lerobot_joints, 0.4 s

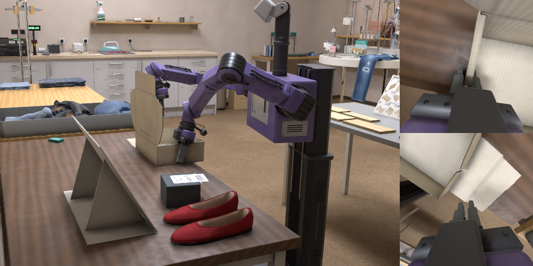R joints 83 69 108 93 -35 -130 16, 492 -370 935, -10 14 -99, 83 -53 -16, 12. L joints 121 2 51 101 -61 -70 120, 469 3 823, 28 15 -95, 21 -97 -10, 17. Torso joints 665. Base. Camera 810 1801 1379, -22 -95 -24, -97 23 2
{"right_j1.pos": 83.3, "right_j2.pos": 68.6, "right_j3.pos": 107.7, "right_j4.pos": 93.3, "right_j5.pos": -35.0, "right_j6.pos": -130.1, "right_j7.pos": 16.3, "right_grip.pos": 13, "left_j1.pos": 120.9, "left_j2.pos": 1.8, "left_j3.pos": 51.2, "left_j4.pos": 101.2, "left_j5.pos": -61.2, "left_j6.pos": -69.7, "left_j7.pos": 119.9, "left_grip.pos": 18, "t1.pos": 664.7, "forward.pos": 0.0, "left.pos": 0.0, "turn_left.pos": 0.0}

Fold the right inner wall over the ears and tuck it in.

{"right_j1.pos": 80.9, "right_j2.pos": 74.2, "right_j3.pos": 102.3, "right_j4.pos": 82.9, "right_j5.pos": -39.5, "right_j6.pos": -127.4, "right_j7.pos": 26.5, "right_grip.pos": 13, "left_j1.pos": 120.0, "left_j2.pos": -0.1, "left_j3.pos": 50.3, "left_j4.pos": 99.5, "left_j5.pos": -59.8, "left_j6.pos": -71.6, "left_j7.pos": 119.9, "left_grip.pos": 13, "t1.pos": 664.9, "forward.pos": 0.0, "left.pos": 0.0, "turn_left.pos": 0.0}
